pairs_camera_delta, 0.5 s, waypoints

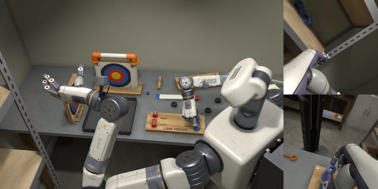R 294 147 1553, 42 71 56, -24 68 -69, 11, tips 17 28 106, 18 63 108, 6 45 66, -10 42 59, -21 41 53. L -255 -71 968, -41 -68 61, 91 -31 26, 96, tips 15 12 123, 21 -106 124, 4 -106 125, -13 -107 122, -28 -104 102. Base. Camera 2091, -4 -72 -70

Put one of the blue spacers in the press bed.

R: position x=+2 y=+23 z=+22 grip=-3 thumb thumb_x=+1 thumb_y=+1 thumb_z=-1 index index_x=+1 index_y=-4 index_z=-2 middle middle_x=+0 middle_y=+0 middle_z=+0 ring ring_x=+0 ring_y=+0 ring_z=+0 little little_x=+0 little_y=+0 little_z=+0 | L: position x=+0 y=+0 z=+0 | base forward=+0 left=+0 turn_left=+0.0
